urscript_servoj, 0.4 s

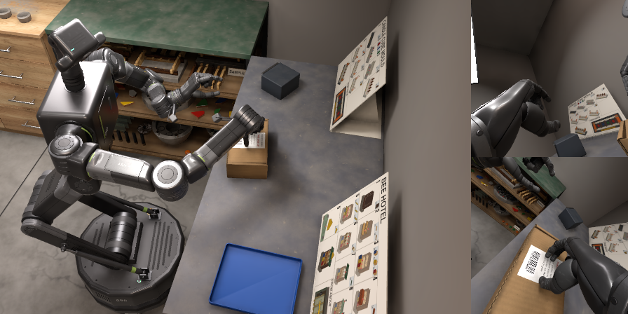R joints 91 19 -76 66 105 -70 -38, 566 1 93, 1 2 -100, 13 99 2, 42, tips 15 18 124, 24 75 125, 6 75 125, -10 40 66, -22 39 60. L joints 25 39 -52 138 112 78 -105, 452 194 165, 95 23 -21, -19 -12 -97, 29, tips 15 -17 125, 15 -77 126, 6 -43 74, -10 -41 66, -22 -39 60. Torso joints 267. Base. Camera 573 -1115 1250, -3 66 -75, 100 3 -2
servoj([1.5807, 0.3308, -1.3266, 1.1599, 1.8255, -1.2153, -0.6616]) # right
rq_move(143) # right
set_thumb([0.015, 0.018, 0.124]) # right
set_index([0.024, 0.075, 0.125]) # right
set_middle([0.006, 0.075, 0.125]) # right
set_ring([-0.010, 0.040, 0.066]) # right
set_little([-0.022, 0.039, 0.060]) # right
servoj([0.4341, 0.6752, -0.8992, 2.4007, 1.9586, 1.3678, -1.8338]) # left
rq_move(179) # left
set_thumb([0.015, -0.017, 0.125]) # left
set_index([0.015, -0.077, 0.126]) # left
set_middle([0.006, -0.043, 0.074]) # left
set_ring([-0.010, -0.041, 0.066]) # left
set_little([-0.022, -0.039, 0.060]) # left
set_torso([0.267])
set_base([0.000, 0.000, 0.0000])

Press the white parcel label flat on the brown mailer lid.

servoj([1.5709, 0.4082, -1.3617, 1.3492, 1.8069, -1.1547, -0.5540]) # right
set_thumb([0.015, 0.019, 0.125]) # right
set_index([0.024, 0.076, 0.125]) # right
set_little([-0.021, 0.039, 0.060]) # right
servoj([0.4308, 0.6847, -0.8927, 2.4042, 1.9632, 1.3688, -1.8288]) # left
set_index([0.015, -0.076, 0.126]) # left
set_little([-0.021, -0.039, 0.059]) # left
set_base([0.000, 0.000, 0.0001])
